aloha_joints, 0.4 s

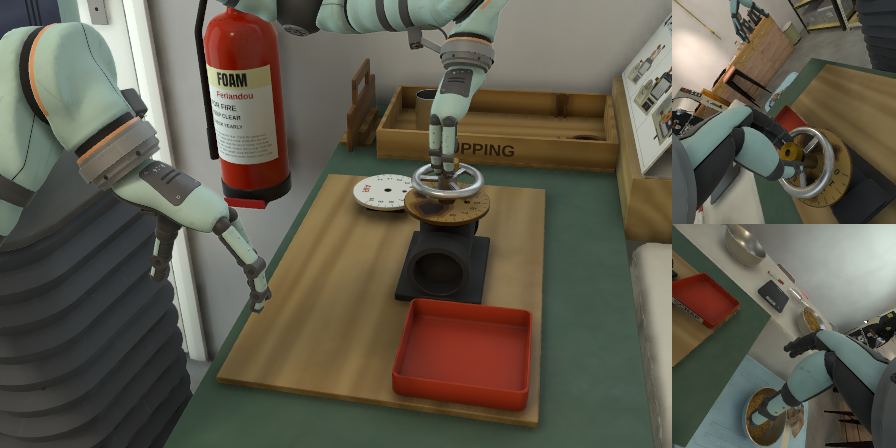R joints 31 32 -20 131 76 -139 97, 427 -178 236, 0 0 -100, 100 0 0, 81, tips 13 -10 103, 18 89 104, 3 90 105. L joints 47 42 -26 74 118 -103 -31, 526 221 177, 0 1 -100, -6 100 1, 23, tips 12 -18 105, 18 -55 106, 3 -54 106. Torso joints 312. Base. Camera 742 -618 599, -35 79 -51, 92 38 -5
[0.828, 0.732, -0.451, 1.294, 2.066, -1.797, -0.541, 0.29, 0.012, -0.018, 0.105, 0.018, -0.055, 0.106, 0.003, -0.054, 0.106, 0.537, 0.563, -0.353, 2.288, 1.335, -2.429, 1.692, 1.00, 0.013, -0.010, 0.103, 0.018, 0.089, 0.104, 0.003, 0.090, 0.105, 0.312, 0.000, 0.000, 0.000]

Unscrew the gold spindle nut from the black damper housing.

[0.638, 0.802, -0.428, 1.701, 1.436, -1.436, 0.353, 0.08, 0.014, -0.034, 0.102, 0.017, -0.047, 0.103, 0.004, -0.050, 0.104, 0.535, 0.561, -0.354, 2.285, 1.328, -2.423, 1.686, 1.00, 0.013, -0.010, 0.103, 0.018, 0.089, 0.104, 0.003, 0.090, 0.105, 0.313, 0.000, 0.000, 0.000]
